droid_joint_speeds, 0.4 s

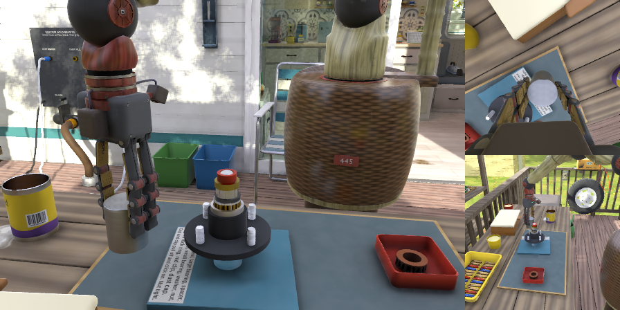R joints 25 48 19 60 0 51 -9, 710 -317 134, 1 0 -100, -28 -96 0, 58. Torso joints 266. Camera 1137 -26 400, -90 -27 -34, -28 96 -1

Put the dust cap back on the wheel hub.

[-0.10, -0.50, 0.05, 0.37, 0.00, 0.08, 0.10, 0.64, 0.000]
